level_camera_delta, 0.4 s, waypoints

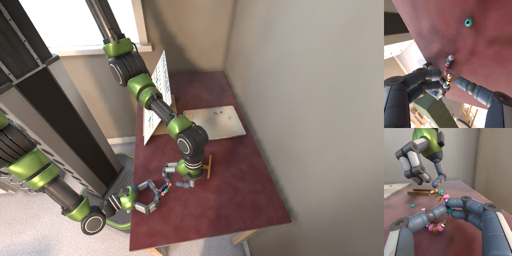R -103 681 232, 100 2 6, 7 -4 -100, 3, tips 0 -11 129, 12 7 129, -12 11 130. L -59 655 276, -56 82 -5, 78 51 -37, 23, tips 0 21 130, 12 -19 131, -12 -19 130. Base. Camera 732, 2 77 64, 100 -2 0

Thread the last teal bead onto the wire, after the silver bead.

R500500500500500500497t500504498i500499500m500493496 L498507501500500500501t500500500i500501500m500500500 B500500500
